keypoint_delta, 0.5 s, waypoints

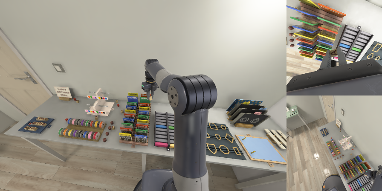R 49 446 506, 0 100 -7, 88 3 47, 21. Base. Camera 730, 0 65 76, 100 0 0

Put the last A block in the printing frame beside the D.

R390501462540502521508495480
